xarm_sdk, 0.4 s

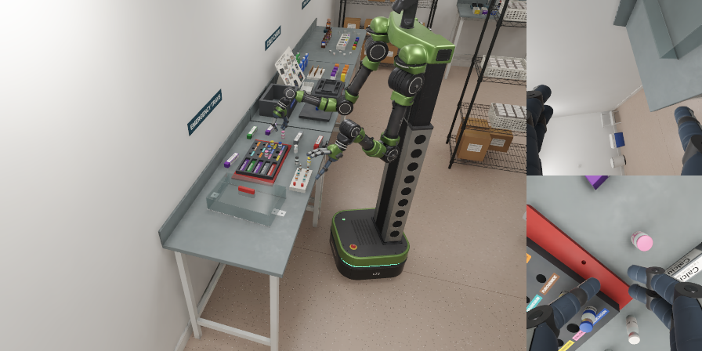R 611 -279 108, 0 0 -100, -91 -42 0, 29, tips 0 -24 146, 12 22 147, -12 22 147. L 528 431 317, 86 40 -33, -31 -11 -94, 126, tips 0 75 145, 12 -74 147, -12 -74 147. Base. Camera 853 1838 1364, -5 -79 -61, -100 8 -2
right.set_servo_cartesian([610.6, -278.6, 108.3, 180.0, 0.3, -65.0])
right.set_gripper_position(196)
right.move_thumb(0.0, -23.7, 145.6)
right.move_index(11.5, 22.4, 146.6)
right.move_middle(-11.5, 22.4, 146.7)
left.set_servo_cartesian([528.3, 430.7, 317.5, -109.1, 1.5, -65.7])
left.set_gripper_position(850)
left.move_thumb(0.0, 75.2, 145.4)
left.move_index(11.5, -74.1, 146.5)
left.move_middle(-11.5, -74.1, 146.5)
base.move(0.0, 0.0, 0.0)

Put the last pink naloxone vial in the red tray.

right.set_servo_cartesian([585.3, -323.4, 82.3, 179.8, 0.2, -65.1])
right.set_gripper_position(198)
right.move_thumb(0.0, -24.0, 145.5)
right.move_index(11.5, 22.5, 146.5)
right.move_middle(-11.5, 21.8, 146.6)
left.set_servo_cartesian([528.3, 430.5, 317.5, -109.1, 1.5, -65.7])
